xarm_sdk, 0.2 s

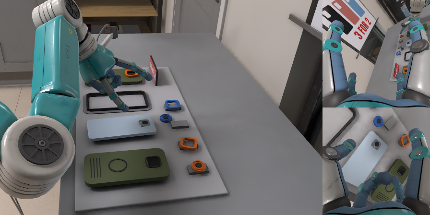R 464 -191 116, 54 -9 -84, -17 -98 -1, 92, tips 0 -53 123, 73 0 123, 0 53 123, 17 0 79. L 469 240 394, 29 -95 -7, -96 -29 4, 126, tips 0 73 123, 73 0 123, 0 -73 123, -73 0 123. Base. Camera 277 -808 511, 35 75 -55, 92 -39 6
right.set_servo_cartesian([463.5, -191.4, 115.9, -179.5, -33.3, -10.2])
right.set_gripper_position(620)
right.move_thumb(0.0, -52.5, 122.9)
right.move_index(72.9, 0.0, 122.9)
right.move_middle(0.0, 52.9, 123.4)
right.move_ring(17.2, 0.0, 79.0)
left.set_servo_cartesian([468.9, 240.2, 394.0, 150.7, -85.4, -43.8])
left.set_gripper_position(850)
left.move_thumb(0.0, 72.7, 123.1)
left.move_index(72.8, 0.0, 123.1)
left.move_middle(0.0, -72.8, 123.1)
left.move_ring(-72.8, 0.0, 123.1)
base.move(0.0, 0.0, 0.0)

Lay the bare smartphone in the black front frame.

right.set_servo_cartesian([462.8, -193.7, 79.6, -179.5, -33.4, -9.4])
right.set_gripper_position(618)
right.move_thumb(0.0, -52.8, 122.9)
right.move_index(72.4, 0.0, 123.1)
right.move_middle(0.0, 52.8, 123.5)
right.move_ring(17.2, 0.0, 78.8)
left.set_servo_cartesian([468.8, 240.1, 394.2, 151.1, -85.4, -44.2])
